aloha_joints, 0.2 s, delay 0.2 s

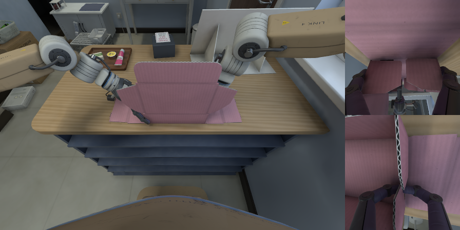R joints 105 16 -113 89 -60 16 -103, 431 -116 863, 1 20 -98, -3 -98 -20, 0, tips 0 -8 129, 0 6 129. L joints 82 36 -84 88 -55 17 -34, 448 93 888, 2 -68 -73, 100 2 0, 126, tips 0 86 138, 0 -81 140. Torso joints 451. Base. Head 0 54. Camera 98 2 1310, 58 0 -82, 0 -100 0
[1.431, 0.620, -1.461, 1.534, -0.964, 0.302, -0.591, 1.00, 0.000, 0.086, 0.138, 0.000, -0.081, 0.140, 1.838, 0.286, -1.974, 1.554, -1.040, 0.276, -1.803, 0.00, 0.000, -0.008, 0.129, 0.000, 0.006, 0.129, 0.451, 0.000, 0.000, 0.000, -0.001, 0.951]

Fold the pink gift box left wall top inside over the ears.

[1.429, 0.612, -1.466, 1.532, -0.963, 0.303, -0.597, 1.00, 0.000, 0.068, 0.145, 0.000, -0.059, 0.148, 1.863, 0.294, -1.963, 1.555, -1.051, 0.303, -1.807, 0.00, 0.000, -0.010, 0.129, 0.000, 0.008, 0.129, 0.451, 0.000, 0.000, 0.000, -0.001, 0.951]
